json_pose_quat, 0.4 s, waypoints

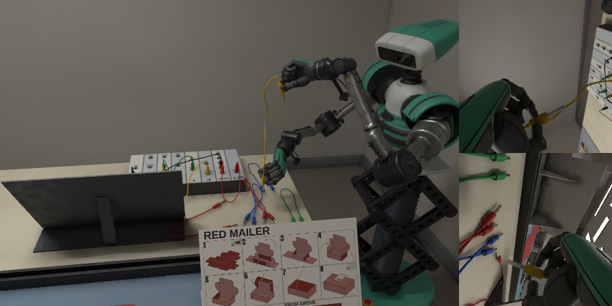R 592 132 128, 86 24 -46, -26 96 1, 12, tips 17 27 106, 18 65 108, 6 44 74, -10 40 66, -22 39 60. L 551 152 496, 90 0 -44, 0 100 0, 2, tips 18 -34 107, 19 -57 109, 7 -45 63, -10 -43 56, -22 -42 50. Base. Camera 766 1375 924, -4 -88 -48, -100 4 0
{"right": {"position": [0.592, 0.132, 0.128], "rotation": [0.515, -0.112, 0.847, 0.072], "gripper": 0.012, "thumb": [0.017, 0.027, 0.106], "index": [0.018, 0.065, 0.108], "middle": [0.006, 0.044, 0.074], "ring": [-0.010, 0.040, 0.066], "little": [-0.022, 0.039, 0.060]}, "left": {"position": [0.551, 0.152, 0.496], "rotation": [0.532, -0.002, 0.847, 0.000], "gripper": 0.002, "thumb": [0.018, -0.034, 0.107], "index": [0.019, -0.057, 0.109], "middle": [0.007, -0.045, 0.063], "ring": [-0.010, -0.043, 0.056], "little": [-0.022, -0.042, 0.050]}, "base": [0.000, 0.000, 0.000]}

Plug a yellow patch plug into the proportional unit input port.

{"right": {"gripper": 0.004, "thumb": [0.018, 0.032, 0.106], "index": [0.018, 0.057, 0.108], "little": [-0.021, 0.039, 0.060]}, "left": {"position": [0.551, 0.151, 0.496], "gripper": 0.000, "thumb": [0.019, -0.046, 0.100], "index": [0.021, -0.044, 0.101], "ring": [-0.010, -0.042, 0.056]}}
